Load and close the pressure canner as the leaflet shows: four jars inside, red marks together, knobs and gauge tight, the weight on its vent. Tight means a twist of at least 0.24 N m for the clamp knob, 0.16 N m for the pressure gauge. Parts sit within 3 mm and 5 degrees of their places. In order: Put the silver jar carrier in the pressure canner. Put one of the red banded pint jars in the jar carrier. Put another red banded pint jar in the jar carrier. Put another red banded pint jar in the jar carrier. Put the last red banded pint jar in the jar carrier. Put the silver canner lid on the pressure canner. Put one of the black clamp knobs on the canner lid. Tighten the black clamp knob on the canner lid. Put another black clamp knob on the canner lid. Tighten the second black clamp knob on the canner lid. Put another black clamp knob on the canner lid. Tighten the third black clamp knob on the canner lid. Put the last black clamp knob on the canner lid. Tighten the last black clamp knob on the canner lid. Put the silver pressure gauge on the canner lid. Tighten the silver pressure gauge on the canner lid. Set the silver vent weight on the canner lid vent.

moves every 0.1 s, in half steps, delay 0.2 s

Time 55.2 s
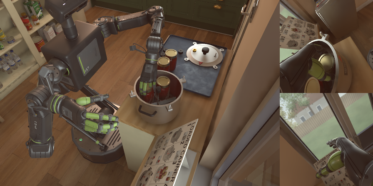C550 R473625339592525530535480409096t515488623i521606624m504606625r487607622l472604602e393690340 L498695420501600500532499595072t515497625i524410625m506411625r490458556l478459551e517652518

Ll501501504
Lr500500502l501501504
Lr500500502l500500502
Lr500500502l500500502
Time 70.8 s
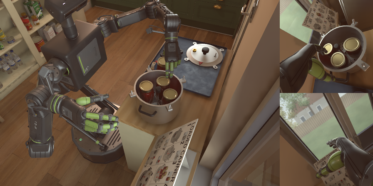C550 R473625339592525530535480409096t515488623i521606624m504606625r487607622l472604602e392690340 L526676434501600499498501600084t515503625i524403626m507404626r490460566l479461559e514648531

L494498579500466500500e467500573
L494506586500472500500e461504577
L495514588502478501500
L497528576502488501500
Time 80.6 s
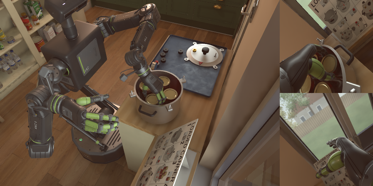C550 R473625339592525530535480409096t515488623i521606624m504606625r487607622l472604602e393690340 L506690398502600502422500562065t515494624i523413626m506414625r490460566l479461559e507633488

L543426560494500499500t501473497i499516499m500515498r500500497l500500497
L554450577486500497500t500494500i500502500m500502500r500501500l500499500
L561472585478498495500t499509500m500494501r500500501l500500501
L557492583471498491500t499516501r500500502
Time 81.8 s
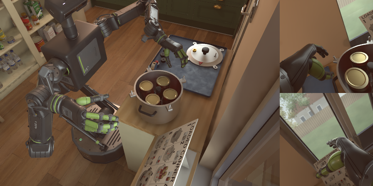C550 R473625339592525530535480409096t515488623i521606624m504606625r487607622l472604602e392690340 L537675436523588458424543549060t515491624i523416626m506416625r490460566l478461559e508647547

L561520585497492485500e458528561
L562518583504490488500e462518550
L562518583507490490500e466512538
L562518583513492498500
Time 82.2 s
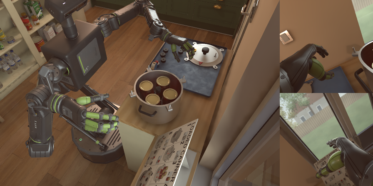C550 R473625339592525530535480409096t515488623i521606624m504606625r487607622l472604602e392690340 L552680455538578451429559539060t515491624i523416626m506416625r490460566l478461559e499657563

L563516582519492503500
L562516575523492512500
L559512568525492521500
L554510564528494524500
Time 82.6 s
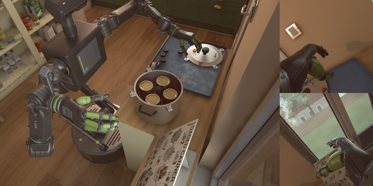C550 R473625339592525530535480409096t515488623i521606624m504606625r487607622l472604602e392690340 L566684473541583462427555541060t515491624i523416626m506416625r490460566l478461559e493659570

L552510560527496526500
L551512562524496527500e521474473
L551514562523496529500e524474468
L554518564521496528500e532478458
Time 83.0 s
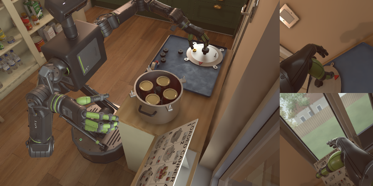C550 R473625339592525530535480409096t515488623i521606624m504606625r487607622l472604602e392690340 L578687487526595482417532546060t515491624i523416626m506416625r490460566l478461559e495655568

L556524565519496528500
L557532572514498524500
L557540572512498516500
L546550561507498508500
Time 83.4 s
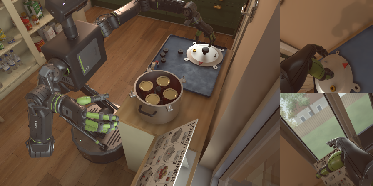C550 R473625339592525530535480409096t515488623i521606624m504606625r487607622l472604602e392690340 L590692502506600497412506547060t515491624i523416626m506416625r490460566l478461559e502651559

L533550545
L517538527
L505524512
L500510504
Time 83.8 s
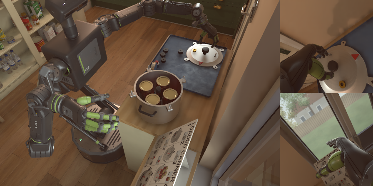C550 R473625339592525530535480409096t515488623i521606624m504606625r487607622l472604602e392690340 L600704513499600500411499546060t515491624i523416626m506416625r490460566l478461559e507655551

L499502502501500498500
hold
hold
hold
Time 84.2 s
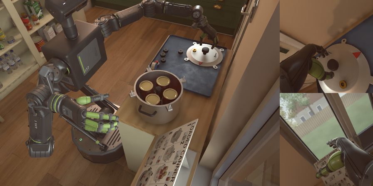C550 R473625339592525530535480409096t515488623i521606624m504606625r487607622l472604602e392690340 L600706514500600501411500547060t515491624i523416626m506416625r490460566l478461559e507656551

hold
L498496499
L496496498
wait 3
L498512499
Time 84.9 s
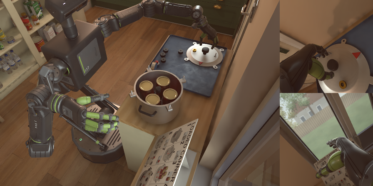C550 R473625339592525530535480409096t515488623i521606624m504606625r487607622l472604602e392690340 L600706514500600501411500546060t515491624i523416626m506416625r490460566l478461559e507656551

L498530499
L498542499
L498544499
L498536499
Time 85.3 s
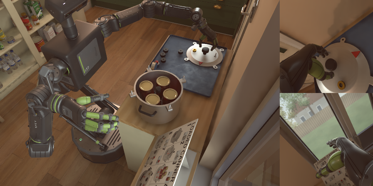C550 R473625339592525530535480409096t515488623i521606624m504606625r487607622l472604602e392690340 L600711513500600501411500546060t515491624i523416626m506416625r490460566l478461559e507658551

L498524499e499500497
L497516501e501500498
L497510501
L497506501
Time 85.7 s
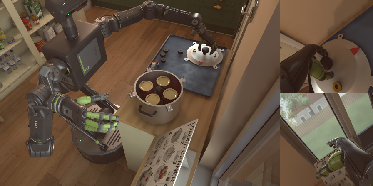C550 R473625339592525530535480409096t515488623i521606624m504606625r487607622l472604602e392690340 L600718513500600501411500546060t515491624i523416626m506416625r490460566l478461559e508660551

hold
hold
Lt500494500i500504500m500505500
hold
Li500504500m500505500
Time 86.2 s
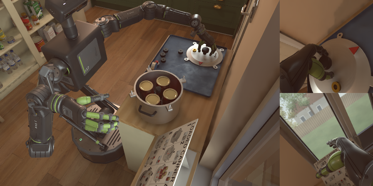C550 R473625339592525530535480409096t515488623i521606624m504606625r487607622l472604602e392690340 L600720513500600500411500546060t515491624i523416626m506416625r490460566l478461559e508661551

Lt500496500i500505500m500505500
Lt500496500i500505500m500505500
Lt500496500i500505500m500505500
Lt500496500i500506500m500505500
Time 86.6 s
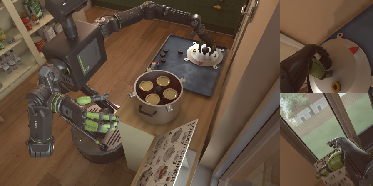C550 R473625339592525530535480409096t515488623i521606624m504606625r487607622l472604602e392690340 L600720513500600500411500546046t515484625i523422626m506423625r490460566l478461559e508661551

Lt500496500i500506500m500505500
Lt500496500i500506500m500505500
Lt500495500i500506500m500505500
Lt500501500i500506500m500505500
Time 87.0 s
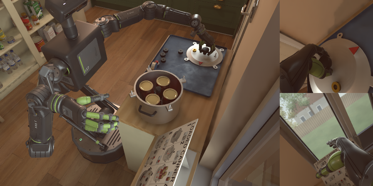C550 R473625339592525530535480409096t515488623i521606624m504606625r487607622l472604602e392690340 L600720513500600500411500546035t515480625i523429626m506429625r490460566l478461559e508661551

Lt500501500i500506500m500505500
Li500501500m500505500
Lm500505500
L497498501i500500499m500505500
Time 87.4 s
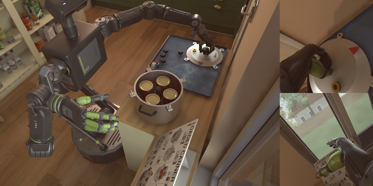C550 R473625339592525530535480409096t515488623i521606624m504606625r487607622l472604602e392690340 L600720513500600500411500546030t515480625i524435626m506436625r490460566l478461559e508661551

Lm500505500
Lt500491499i500505499m500502499
Lt502477494i499511497m499508495r500500498l501500498
L497494501t503465489i498517495m499514492r500500497
L498490499t503466488i497516494m499515492l501500497
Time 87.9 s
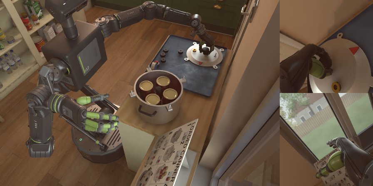C550 R473625339592525530535480409096t515488623i521606624m504606625r487607622l472604602e392690340 L600720513500600500411500546028t515480625i524435625m506440626r490460566l478461559e508661551

L500484500i497516494m500516492r500500497
L500476500t503466487i497516494m500517491r500500497l501500498
L498460499r500500497l500500498
L497446496r500500497l500500498
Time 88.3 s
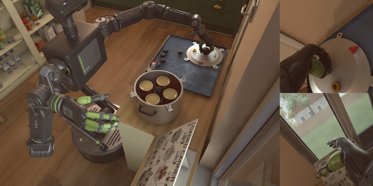C550 R474625339592525530535480409096t515488623i521606624m504606625r487607622l472604602e392690340 L600720513500600501411500547021t516475624i524438624m506440625r490460563l479461556e508661551

L497446496
L497448496m495519490r500499497l500499498
L496464498
hold
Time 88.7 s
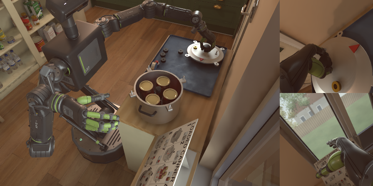C550 R474625340592525530535480409096t515488623i521606624m504606625r487607622l472604602e392690340 L600713514500600501411500546021t517475624i524438624m510439625r490460559l479461554e507659552

Li497516495r500499499l500499499
hold
hold
Lm495519489r499499499l500499499
